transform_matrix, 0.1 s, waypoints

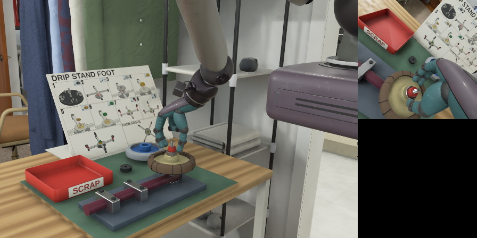R 475 61 133, 0 0 -100, 99 15 0, 37, tips 15 21 124, 24 73 125, 6 73 126, -10 40 66, -21 40 59. Camera -184 664 447, 70 -66 -26, -68 -73 3
matrix: -0.150 0.989 0.003 0.475 0.989 0.150 0.001 0.061 0.000 0.003 -1.000 0.133; gripper: 0.037; thumb: 0.015 0.021 0.124; index: 0.024 0.073 0.125; middle: 0.006 0.073 0.126; ring: -0.010 0.040 0.066; little: -0.021 0.040 0.059

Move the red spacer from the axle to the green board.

matrix: -0.151 0.988 0.004 0.475 0.988 0.151 0.001 0.061 0.000 0.004 -1.000 0.132; index: 0.024 0.072 0.125; middle: 0.006 0.072 0.126; little: -0.022 0.040 0.058
